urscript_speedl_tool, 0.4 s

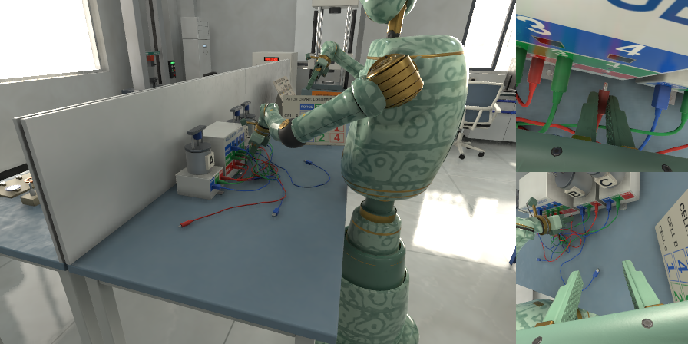R 253 186 1492, -51 75 -42, 1 49 87, 50. L -29 447 1194, -37 92 12, 30 0 95, 11. Base. Camera 499, 0 40 92, 100 -1 0

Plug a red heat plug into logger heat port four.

speedl(in_tool([0.000, 0.000, 0.000, 0.00, 0.00, 0.00]), a=5) # right
rq_move(139) # right
speedl(in_tool([0.023, 0.000, 0.008, 0.02, 0.02, -0.02]), a=5) # left
rq_move(255) # left
set_base([0.000, 0.000, 0.000])
